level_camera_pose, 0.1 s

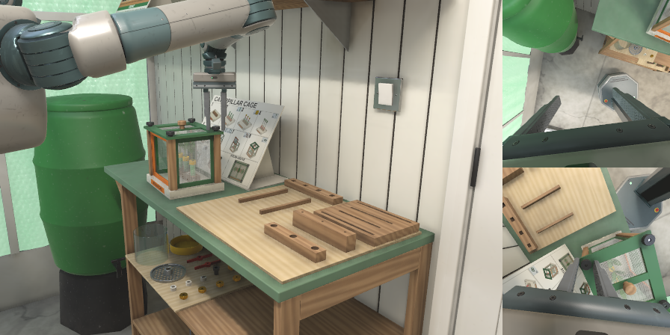R -111 244 1379, 0 100 0, -100 0 1, 35. L -772 118 1493, 0 100 0, 86 0 -52, 128. Base. Camera 456, 0 26 96, 100 0 0
R472561595500600500400500501035 L307529623500600500586500448128 B500500500

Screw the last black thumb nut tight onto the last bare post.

R472561595500600500420500440035
